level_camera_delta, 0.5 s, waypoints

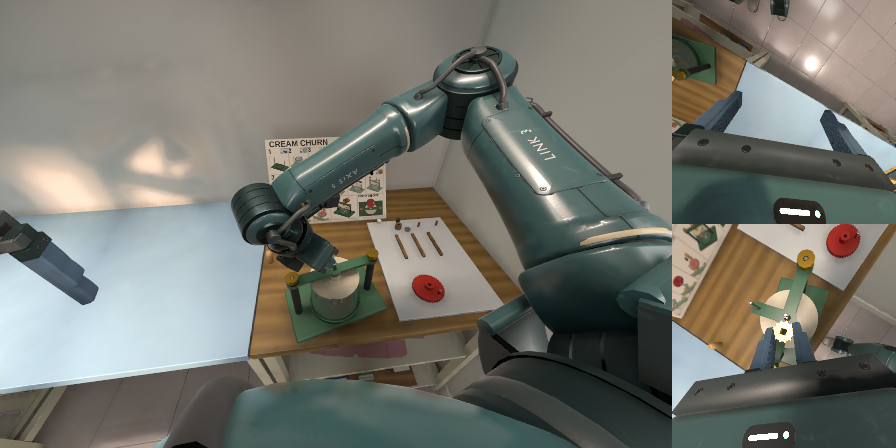R -27 354 301, 31 86 39, 78 0 -63, 24. L -323 209 108, 0 100 0, -91 0 -42, 110. Base. Camera 1410, 0 66 75, 100 0 0

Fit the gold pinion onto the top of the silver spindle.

R519510517500500500478 L500500500 B500500500
